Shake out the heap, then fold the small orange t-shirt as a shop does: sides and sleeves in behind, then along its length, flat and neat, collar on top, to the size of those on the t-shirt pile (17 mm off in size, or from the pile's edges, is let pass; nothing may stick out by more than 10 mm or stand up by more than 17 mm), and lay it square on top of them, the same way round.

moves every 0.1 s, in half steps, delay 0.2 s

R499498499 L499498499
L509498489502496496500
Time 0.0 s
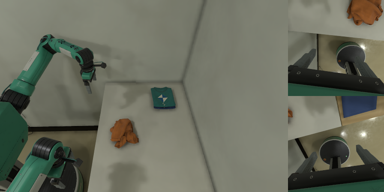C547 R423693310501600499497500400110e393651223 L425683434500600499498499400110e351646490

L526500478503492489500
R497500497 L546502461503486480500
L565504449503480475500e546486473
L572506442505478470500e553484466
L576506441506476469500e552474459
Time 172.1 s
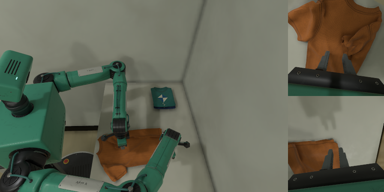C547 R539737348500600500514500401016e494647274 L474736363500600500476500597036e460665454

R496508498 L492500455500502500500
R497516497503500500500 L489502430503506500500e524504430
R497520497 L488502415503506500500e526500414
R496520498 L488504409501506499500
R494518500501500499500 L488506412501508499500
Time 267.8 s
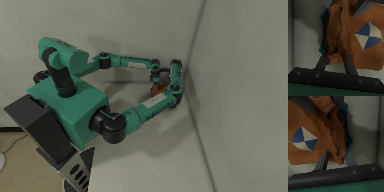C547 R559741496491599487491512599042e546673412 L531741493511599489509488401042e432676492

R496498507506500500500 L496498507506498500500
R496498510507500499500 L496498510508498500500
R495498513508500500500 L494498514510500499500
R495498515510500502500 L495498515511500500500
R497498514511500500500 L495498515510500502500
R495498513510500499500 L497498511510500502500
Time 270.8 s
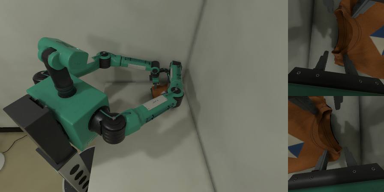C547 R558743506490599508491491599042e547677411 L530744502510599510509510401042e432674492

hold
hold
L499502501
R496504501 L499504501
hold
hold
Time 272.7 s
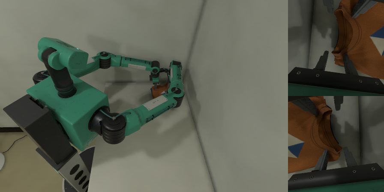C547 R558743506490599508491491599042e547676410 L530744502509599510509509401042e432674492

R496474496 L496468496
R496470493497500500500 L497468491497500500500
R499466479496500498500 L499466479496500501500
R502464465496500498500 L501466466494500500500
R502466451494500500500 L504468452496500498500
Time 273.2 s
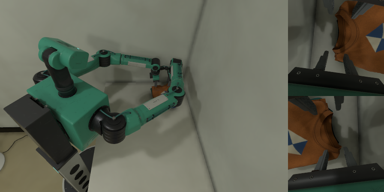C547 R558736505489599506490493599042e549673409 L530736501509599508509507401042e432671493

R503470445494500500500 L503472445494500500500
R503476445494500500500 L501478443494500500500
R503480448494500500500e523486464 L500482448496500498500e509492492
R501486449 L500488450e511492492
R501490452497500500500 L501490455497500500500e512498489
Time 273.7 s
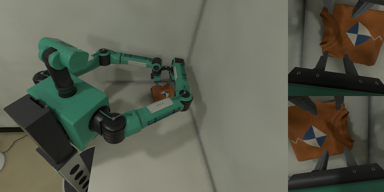C547 R559729491490599502491498600042e557669397 L531729487510599504509503400042e433668492

R501494460497500500500 L501494460e512502489
R501494472497500500500 L501498469497500500500
R498498483 L498500483
hold
hold
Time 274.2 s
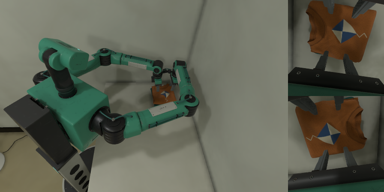C547 R560728481490599500491499600042e561668388 L532728478510600502509501400042e434667491

hold
R499500484500500500468 L499500484500500500468
R502504468 L501504469
R505508451 L502508453499502499500
R505512442 L504512444
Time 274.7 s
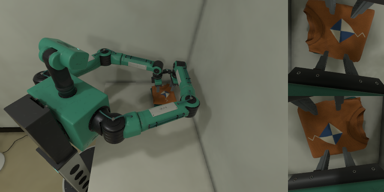C547 R560729478490599500491500600015e563669385 L532729475509600502509501400021e435668490

R506512439 L506512439
R504512441 L504512441
R501510452e509502463 L501510452
R501506466e506496475 L499506467
R499500484e502500493 L497502486
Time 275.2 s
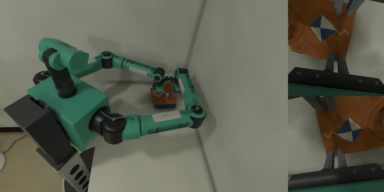C547 R562733463490599500491499600010e567670370 L534732459510600501509500400010e439670486

Re500502503
R497496500
hold
R497496500499500499500
R496498498
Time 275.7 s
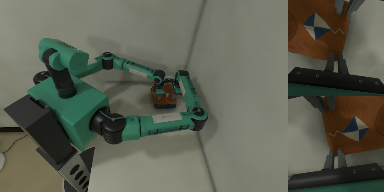C547 R563733461490599500491499600010e568669368 L534733458510599501509500400010e440671485

R496504498 L499504499
R499514499 L499514499
R497522500 L499522499e504512493
R497524500 L497524500e503512494
R497522500 L497524500499498499500e502516496
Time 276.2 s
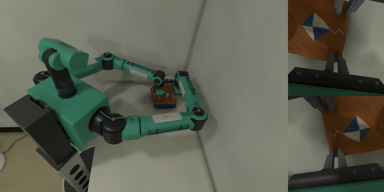C547 R562736461490600499491500600010e567670369 L535736458510600501509500400010e440672485

R496524498 L496526498e506516494
R496518498 L497518500e502512496
R499506499
hold
L496498498
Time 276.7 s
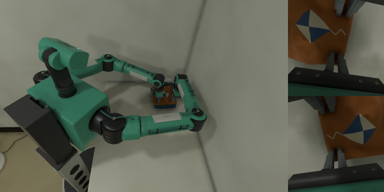C547 R562742461490600499491500600010e567672369 L535742458510599500510499400010e440675484

hold
hold
hold
R497498500
R499498501
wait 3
R496498498
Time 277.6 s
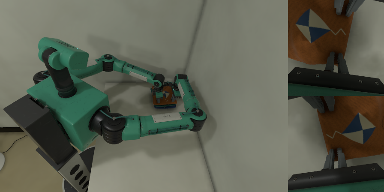C547 R562741461490600499491500600010e567672370 L535742458510599501510500400010e440675485

R496502498 L497502500
R497506500 L497504500
R497506500 L499504499
R496506498 L499502499
R496506498 L497502500
L497504500
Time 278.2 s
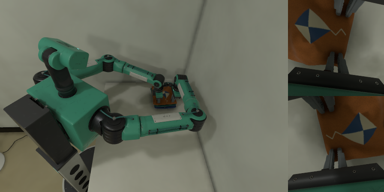C547 R562743461490600499491500600010e567673370 L535743457510599501510500400010e440675484

R497504500 L497504500
L499504499
hold
R499504499 L497502500
L499502501
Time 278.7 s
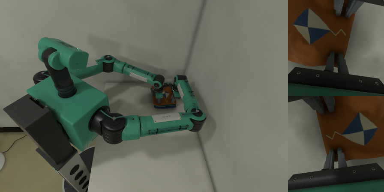C547 R562744461490600499491500600010e567673370 L535744457510599501510500400010e440676484

hold
R496504498 L499504499
hold
hold
R499504499
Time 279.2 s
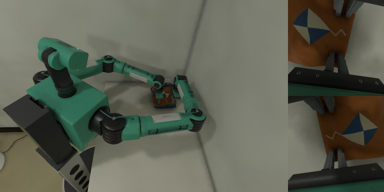C547 R562744461490600499491500600010e567674370 L535744457510599501510500400010e440676484

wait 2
R499490499 L499488501
R500476500 L497474503
R497466503 L496464504501502501500
R494460506 L493460510
R492462521 L491462522500500500500
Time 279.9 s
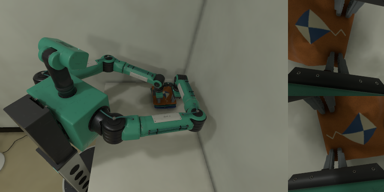C547 R562741461490600499491500600010e567672370 L535741458510599501509500400010e440674484

R489470535 L488472537
R488482539 L489482538
R489490532 L491490531
R493494515 L494494514
R497496503
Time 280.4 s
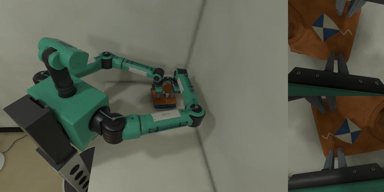C547 R561734469490600499491500600010e565670377 L533734466510600501509500400010e437671488

hold
hold
R486498508498500504504 L496498510500500497508
R474498516500500508500 L495500518500500492500
R464500523500500511500e489504532 L495500524500500489500
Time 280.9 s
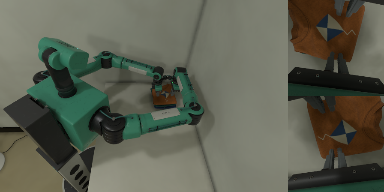C547 R560734470490599499491500600010e565671378 L533733467510600501509500400012e436671489

R463502525498500513500 L495502524500500486500
R464502523498500513500 L497504523502500484500
R470502518500502514500 L498506518502500484500e478508518
R480504511500500514500 L498508510502500487500e483504514
R489508505500500511500 L498512504502500490500
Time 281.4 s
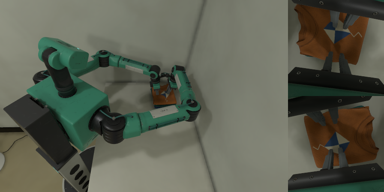C547 R551735476478598498491500600014e562673385 L532735473521598502509500400018e429673495

R493520501 L499524501500500494500
R494532500 L497534500
R496532498 L497532500
R499522499 L497522497
R499512499 L497512497
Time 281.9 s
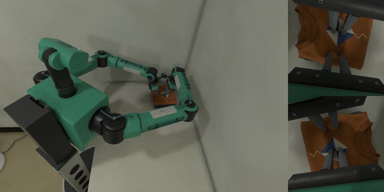C547 R549740478472596497491500600014e561677386 L533741475527596503509500400018e428677496

hold
hold
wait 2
R497504500 L496504498
R499506499 L497506497499502499500
R499506499 L497506497
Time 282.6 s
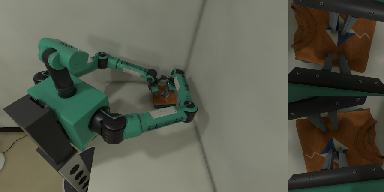C547 R550743478472596497491500600014e561678386 L533743474527596503509500400018e428678496

hold
hold
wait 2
R499488499500500497500 L497494497500500503500
R501472499500500494500e501480504 L497482497
R506458497502498493500e503472503 L494468497500498506500
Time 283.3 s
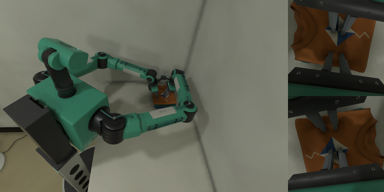C547 R550743478472596497491500600014e561678386 L533743474528596502509500400018e428678496

R510448499500498492500 L492456497500498508500
R520446500502500490500 L489450497498500510500
R534452504502500487500 L484452501498500513500
R548458507502500487500 L476456504500500514500
R554464507500500489500 L473458504498500513500
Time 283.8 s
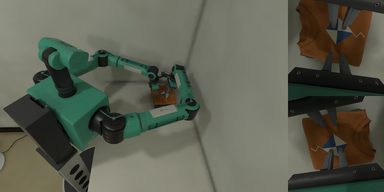C547 R554732478480598498491500600014e562670386 L531733474521598502509500400018e429671495

R549474505502500490500 L474466502498500510500
R534484504502500493500 L482478501501500507500
R517490500 L489488500
hold
R497498500499500499500
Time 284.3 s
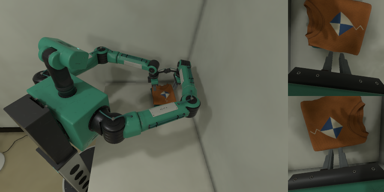C547 R566725479488599499491500600014e562667387 L526725475512599502509500400018e429667496

hold
hold
R497494486501500499540 L500494486499500501540e510494496
R495492472501500499540e510490476 L505490473499500501540
R495488457501500499540e515488466 L507488461500500500540
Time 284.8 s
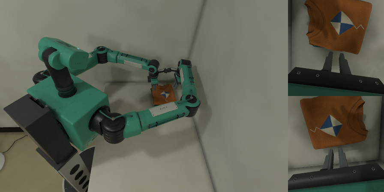C547 R567725479489599499491500600014e562667386 L526725474511599501509500400020e429666496

R495486449499500499540 L507486452500500500540
R496484446500500500540 L508484448500500500540
R494484448500502500531 L510484449499500501531
R495488457 L507488461
R495492472499500499500 L503490472500500500500
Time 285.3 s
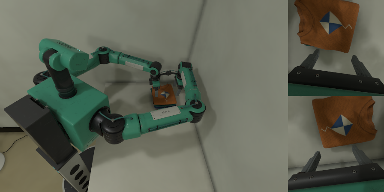C547 R566722467490599500491499600108e567664372 L529722463510599501509500400108e435665491

R496494487 Le509492492
hold
L497498500
hold
R497498497
